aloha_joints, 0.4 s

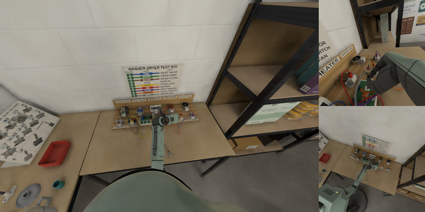R joints 18 12 96 -37 -68 104, 650 -300 925, 67 -16 -72, -25 -97 -1, 2, tips 20 41 148, 21 72 150, 8 54 76, -13 51 67. Torso joints 685. Base. Head -17 46. Camera 107 -24 1667, 67 -20 -72, -29 -96 0
[0.312, 0.201, 1.684, -0.652, -1.178, 1.809, 0.02, 0.020, 0.041, 0.148, 0.021, 0.072, 0.150, 0.008, 0.054, 0.076, -0.013, 0.051, 0.067, 0.685, 0.000, 0.000, 0.000, -0.296, 0.800]

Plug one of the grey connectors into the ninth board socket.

[0.297, 0.233, 1.557, -0.708, -1.116, 1.904, 0.00, 0.022, 0.054, 0.144, 0.023, 0.058, 0.145, 0.008, 0.054, 0.076, -0.013, 0.051, 0.067, 0.685, 0.000, 0.000, 0.000, -0.296, 0.801]
